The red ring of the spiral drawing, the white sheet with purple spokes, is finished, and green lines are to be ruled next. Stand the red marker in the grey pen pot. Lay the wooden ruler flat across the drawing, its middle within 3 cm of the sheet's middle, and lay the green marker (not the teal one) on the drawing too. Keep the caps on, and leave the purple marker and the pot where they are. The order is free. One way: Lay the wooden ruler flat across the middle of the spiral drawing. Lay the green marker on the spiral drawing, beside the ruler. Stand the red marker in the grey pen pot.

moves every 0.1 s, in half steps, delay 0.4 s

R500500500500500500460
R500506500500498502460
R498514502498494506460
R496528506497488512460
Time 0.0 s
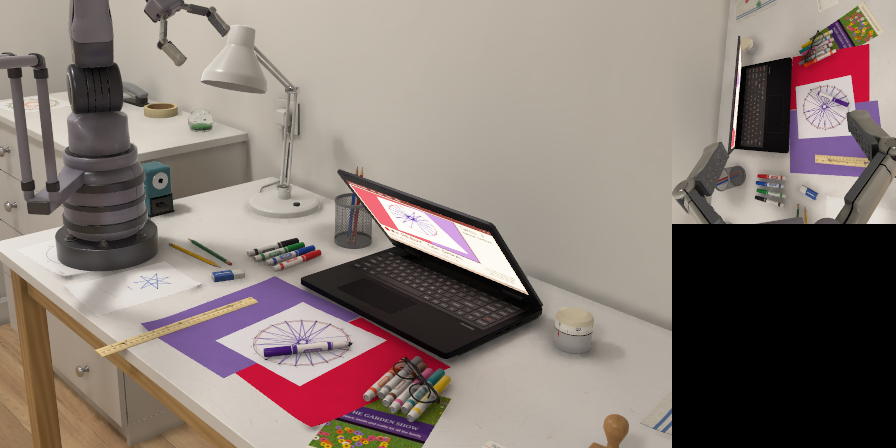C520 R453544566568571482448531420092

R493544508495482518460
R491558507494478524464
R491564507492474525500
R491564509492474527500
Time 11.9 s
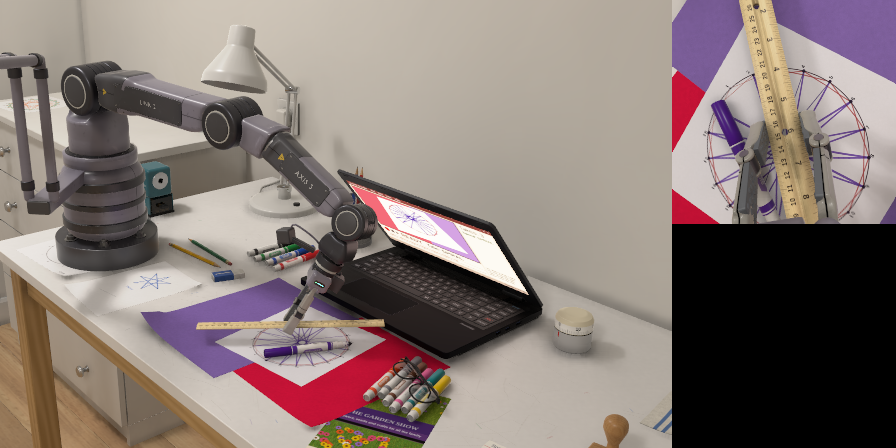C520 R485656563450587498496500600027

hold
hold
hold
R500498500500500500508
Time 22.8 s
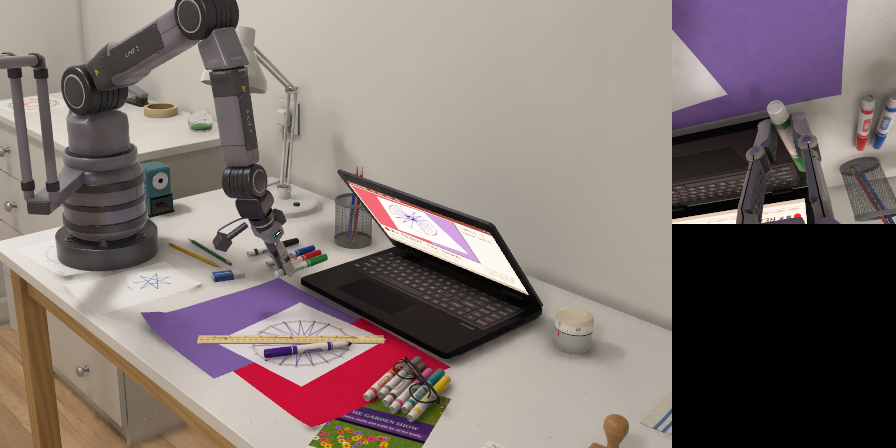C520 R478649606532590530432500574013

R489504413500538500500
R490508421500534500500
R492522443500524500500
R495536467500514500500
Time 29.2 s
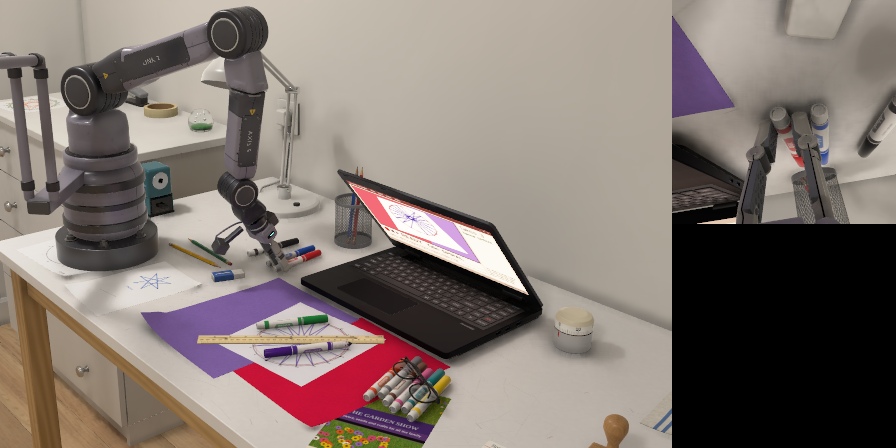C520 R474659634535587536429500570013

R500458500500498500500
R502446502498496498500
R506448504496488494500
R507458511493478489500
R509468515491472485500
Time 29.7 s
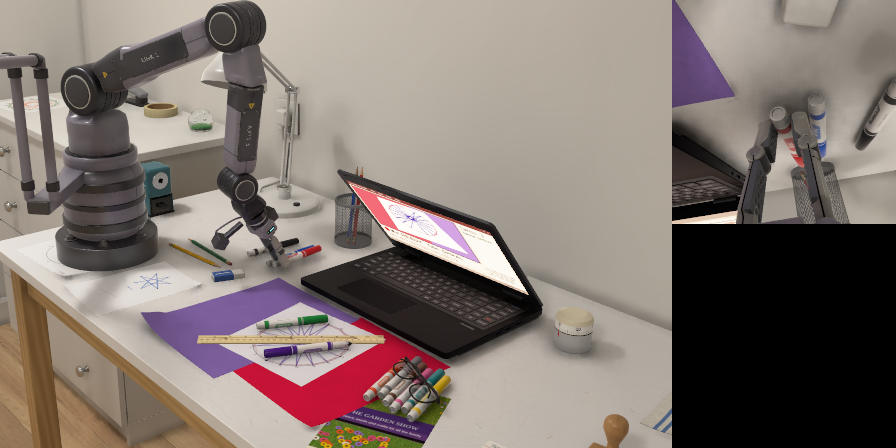C520 R474656634535587536428500570013

R513474517489468483500
R513478517489468481500
R513478515489468481500
R513478515489468481500
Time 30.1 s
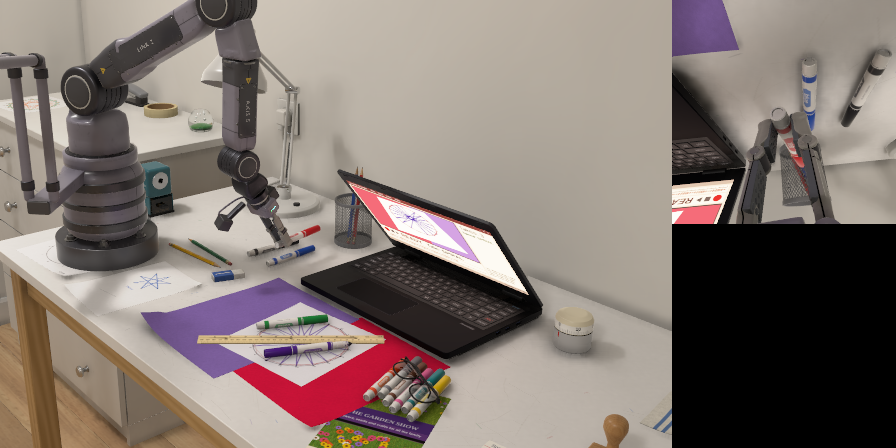C520 R475646635536586537421507561013

R513476517489468481500
R513478517489468481500
R513478517487468481500
R513476515488468479500
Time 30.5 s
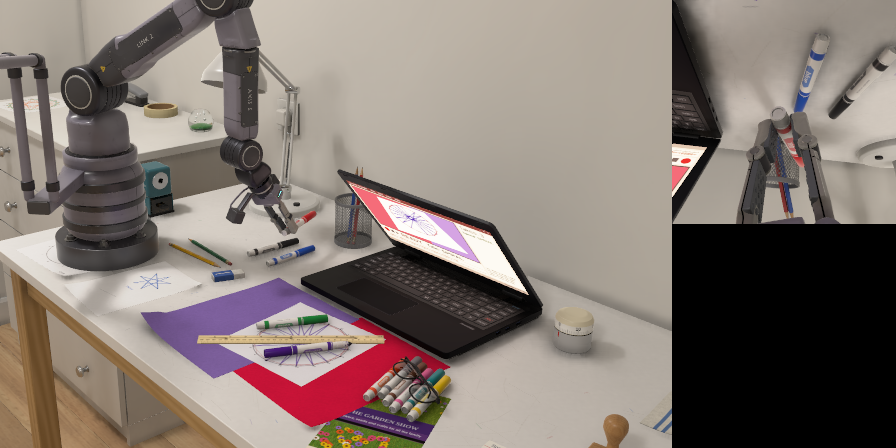C520 R478641639538584539411522541013

R513476517488468479500
R513478517488468479500
R513478517487468481500
R513478515489470481500
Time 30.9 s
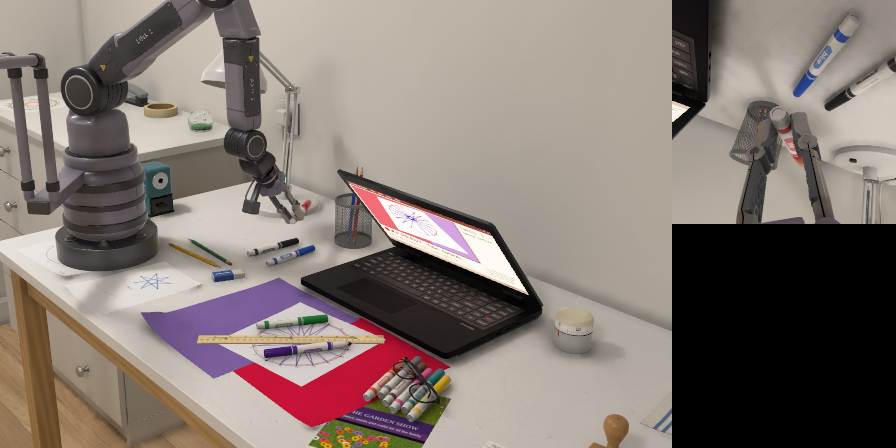C520 R480636642541582541409537517013

R513478515488470479500
R513478517488470479500
R513478517488470479500
R513478517488468479500
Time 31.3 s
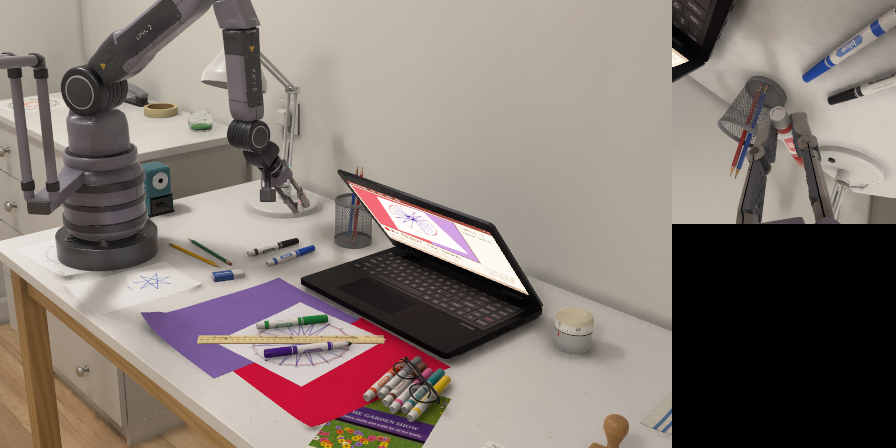C520 R483631646543579544414551492013

R513480517488468477500
R513482515488470477500
R513482515486472479500
R513480517486470479500
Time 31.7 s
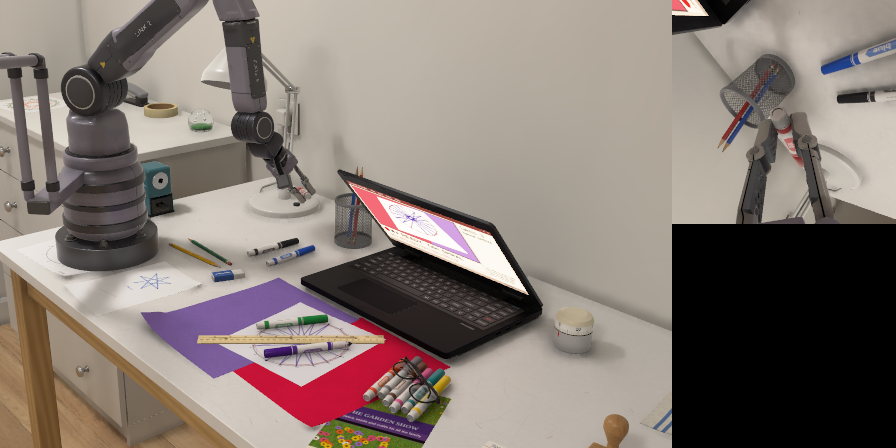C520 R486627649545576547427562469013

R513482517486470477500
R513484517488470477500
R513484517488472477500
R513484517486472477500
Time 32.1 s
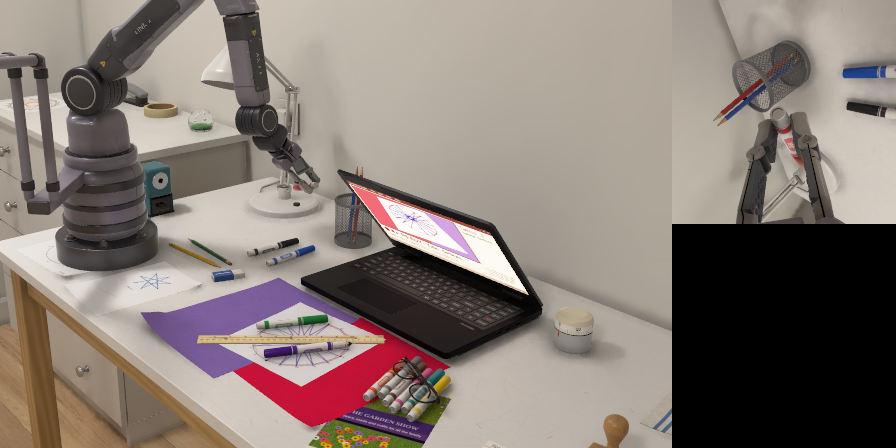C520 R488623653547573549447568449013

R515484515486472477500
R515484515486470477500
R513484517488470477500
R513486517488472477500
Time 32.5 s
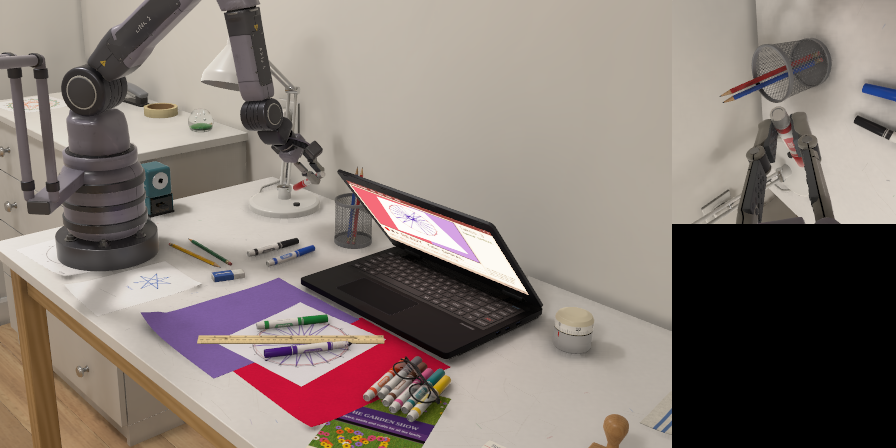C520 R491619657548570553472569434013

R513488517486472477500
R513488517486472475500
R513488517486472475500
R513488517486472477500
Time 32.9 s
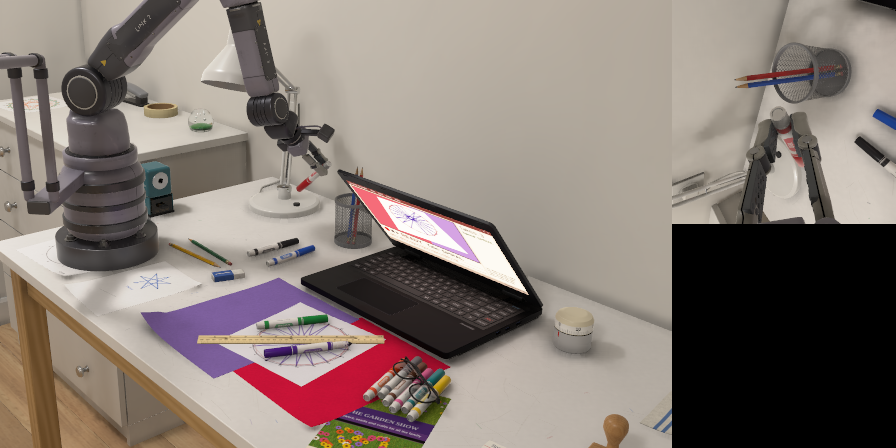C520 R494616660548567556499565424013

R513488517486472477500
R513488517488472475500
R513490517488474475500
R513490517486474475500
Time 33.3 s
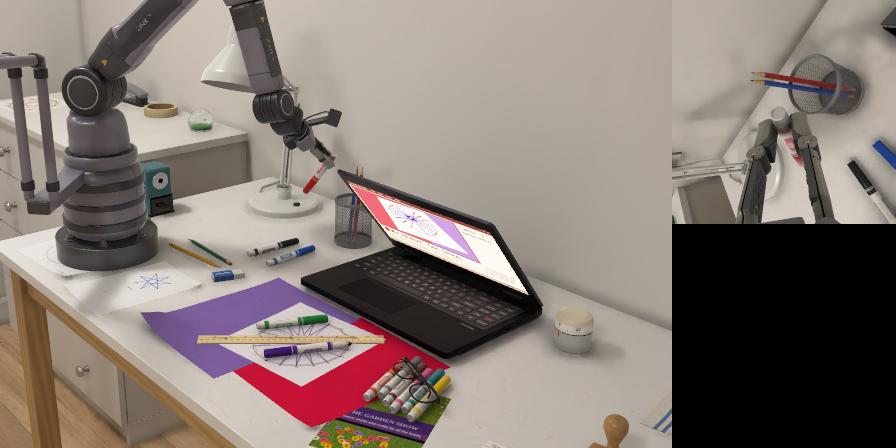C520 R496613664548564559525555420013

R515488517486474473500
R515488517486474473500
R513490517488474475500
R513488515488474475500
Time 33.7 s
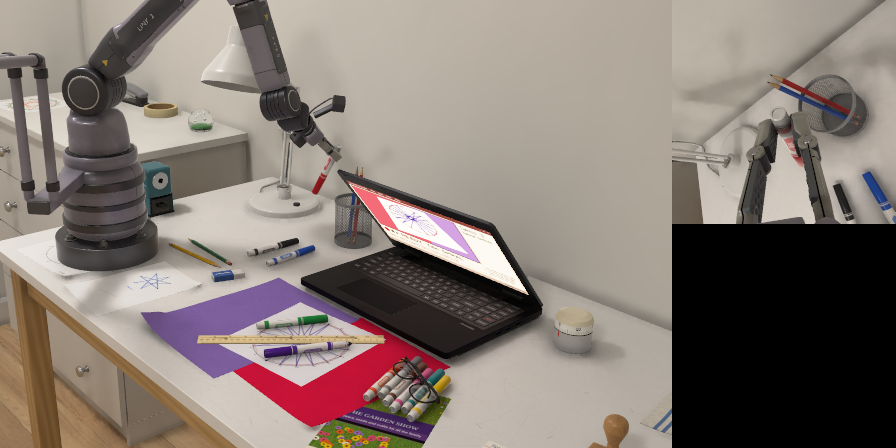C520 R499611667548562563550540423013

R513488515486474473500
R513488517486476473500
R511490515488478475500
R509492511491482481500
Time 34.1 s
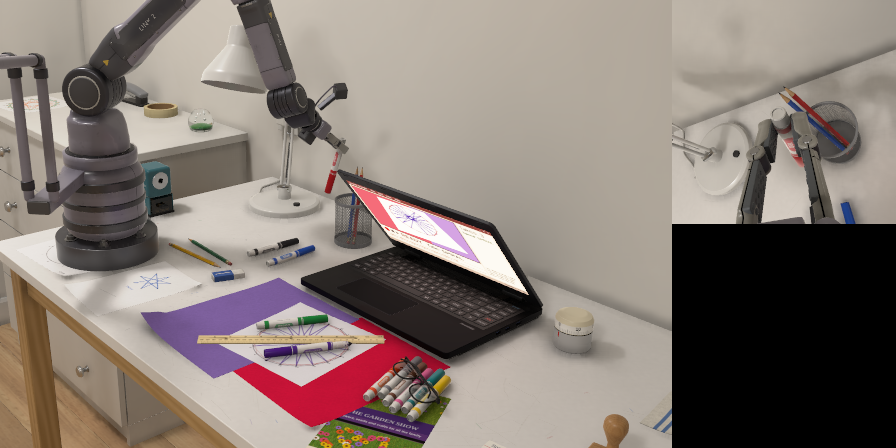C520 R502609671547558566570522432013

R506496506495488488500
R502498504
hold
hold
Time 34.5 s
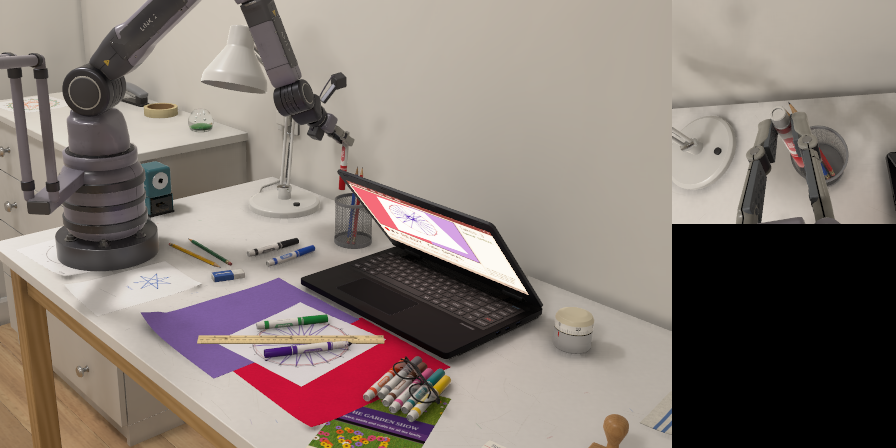C520 R504606674546556569583501444013

hold
R500512500500496502500
R500528502502490502500
R500548502502492502500
R498564498
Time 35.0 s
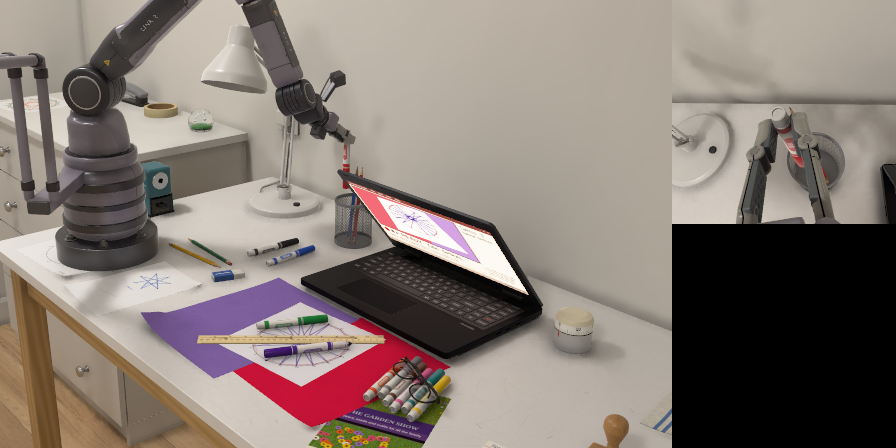C520 R505606675546555570584497447013

R498574496500498500500
R498576496
R496568498
R498558496
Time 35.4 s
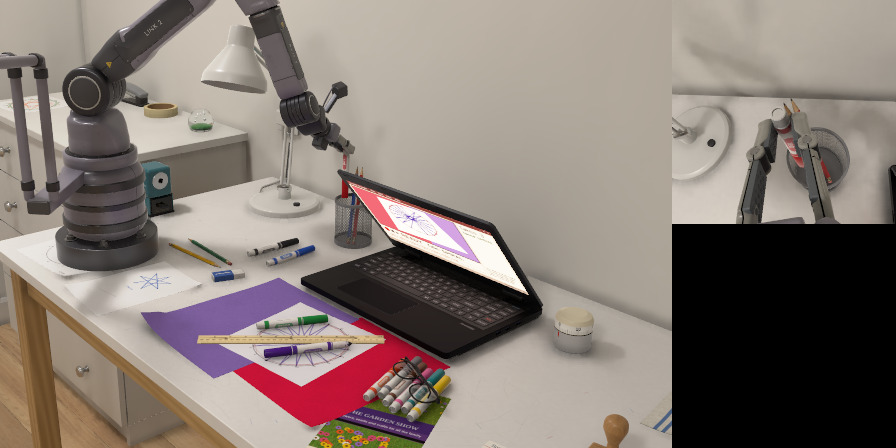C520 R505613675542555572587499451013

R500544496
R500530498
R498516500
R500508500
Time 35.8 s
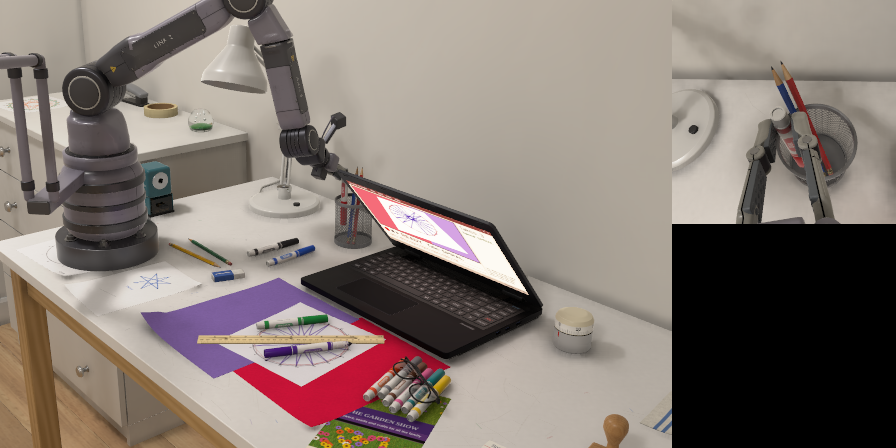C520 R504628674541555573587499451013

R500504500
R500502500
hold
hold
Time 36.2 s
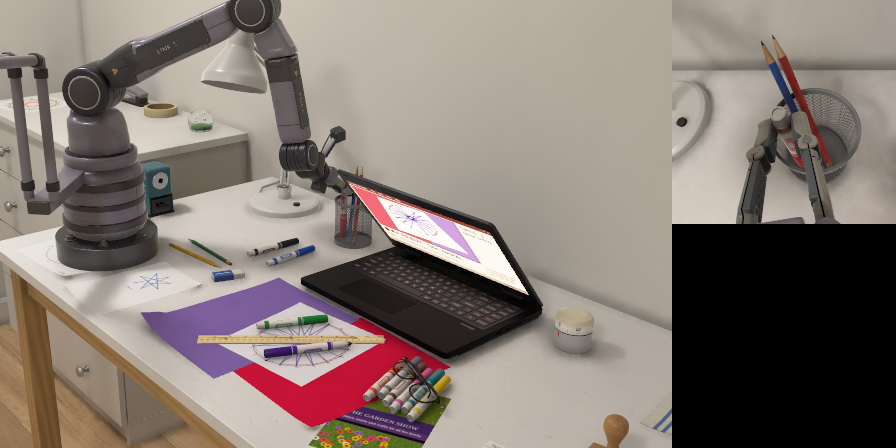C520 R504634674541555573587499451013

R500500500500500502513
hold
R500500500500500500500
hold
hold
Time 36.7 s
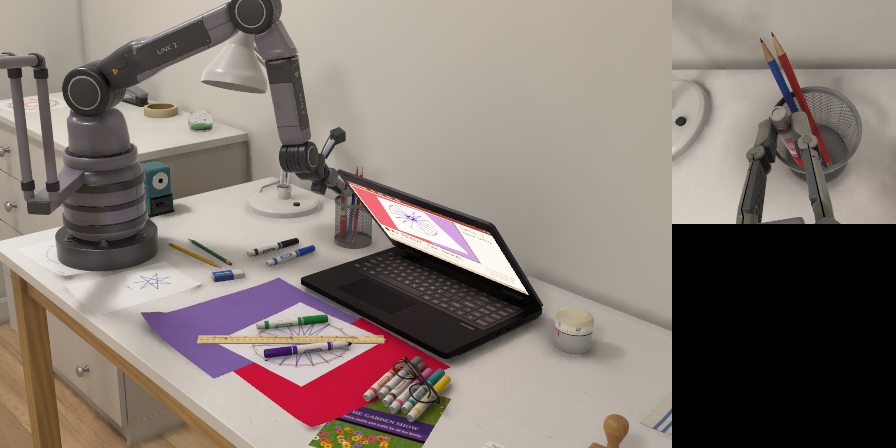C520 R504634674541555573587499451013

hold
R500498500
R498494496
R495488490
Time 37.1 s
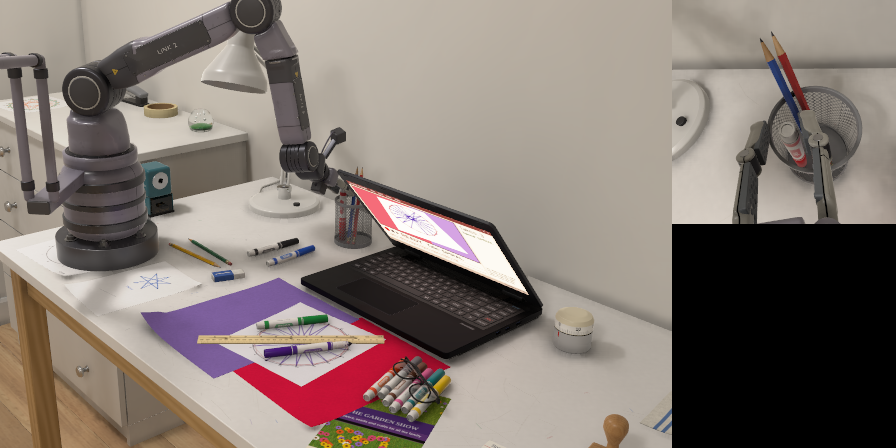C520 R504634674541555573587499451026

R488476479
R482464471
R477450462
R474442454500500500540
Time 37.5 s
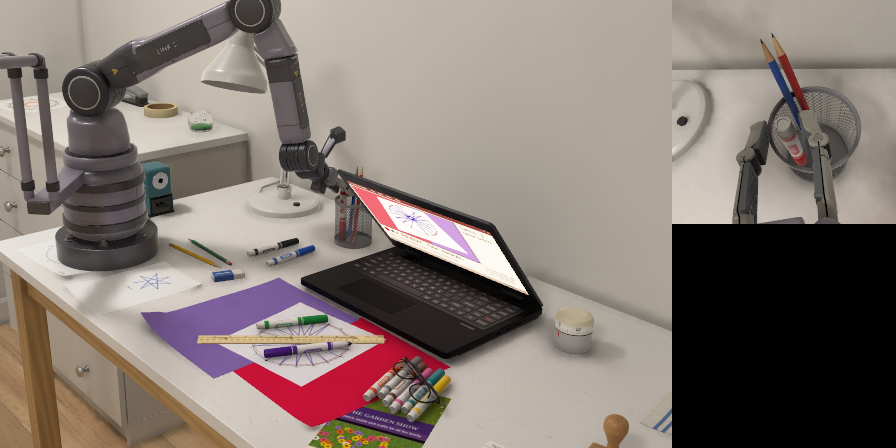C520 R504633673541555573587499451026

R470434447500500500540
R468434447500500500540
R475448458500500500540
R484466473
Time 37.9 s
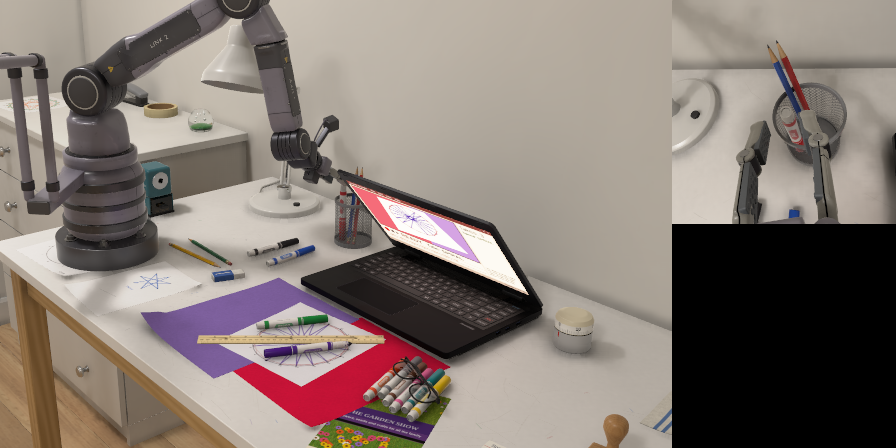C520 R500625667541555573587499451026

R493484487
hold
R500500500
hold
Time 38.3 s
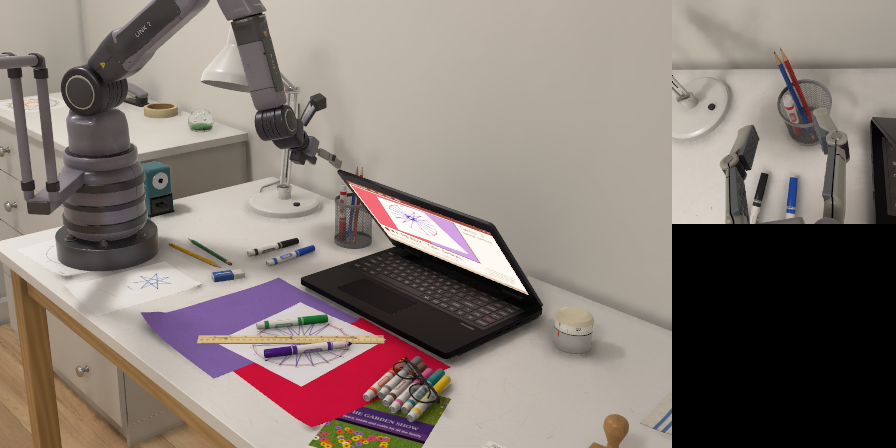C520 R494613657542555572587499451051

hold
hold
hold
hold
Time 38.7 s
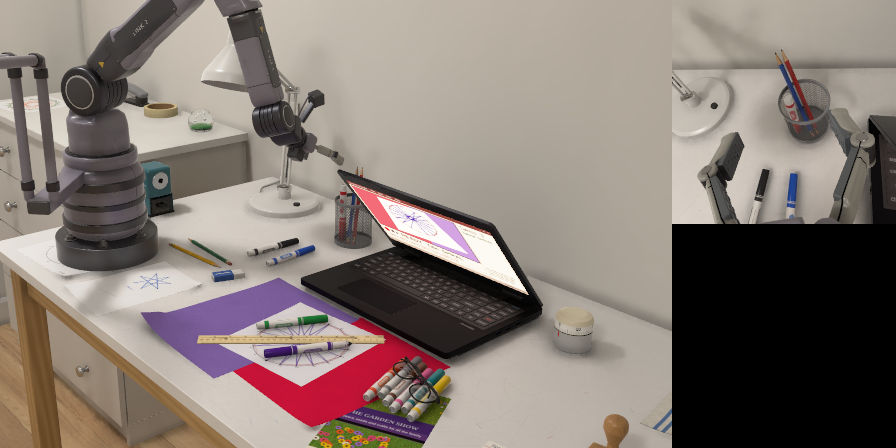C520 R494612656541555572587499451071

hold
hold
hold
hold
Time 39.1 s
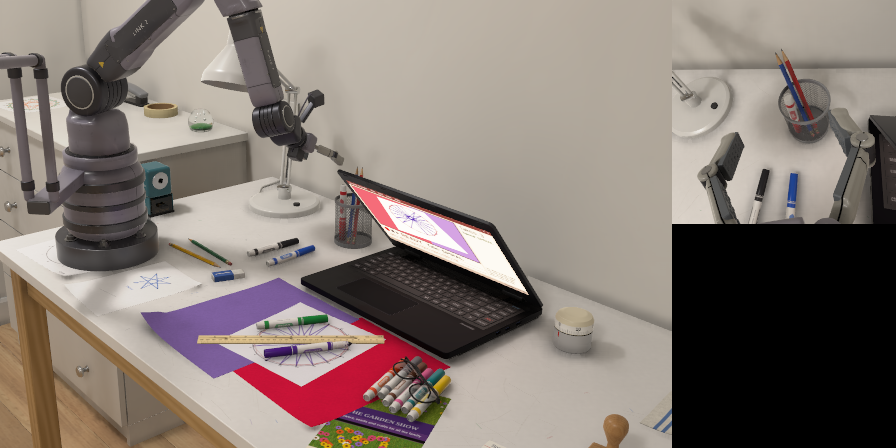C520 R494612656541555573587499451071

hold
hold
hold
hold
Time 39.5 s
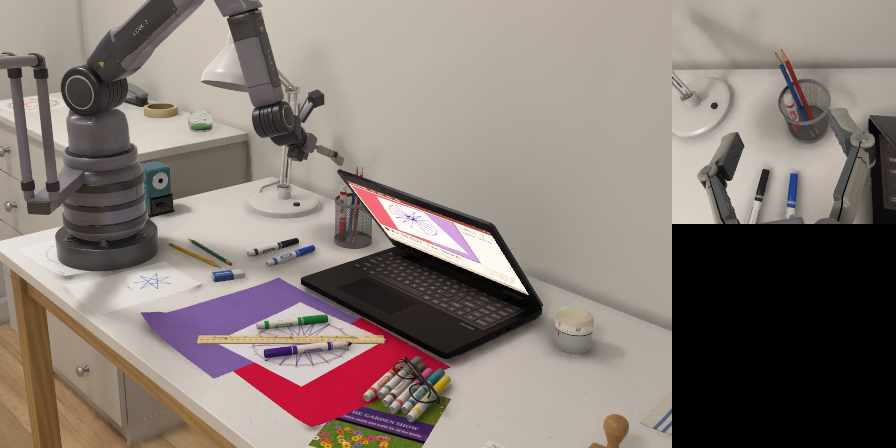C520 R494612656541555573587499451071

done
